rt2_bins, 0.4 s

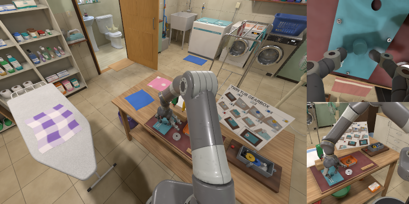R 614 175 848, -1 -4 -100, -24 -97 4, 42, tips 0 -33 176, 30 123 159, 0 32 178, -30 122 159. Base. Camera 20 169 1680, 69 11 -71, 16 -99 0

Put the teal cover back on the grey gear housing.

0 128 129 125 128 128 128 229 128 137 126 128 126 130 128 115 125 128 126 129 128 128 128
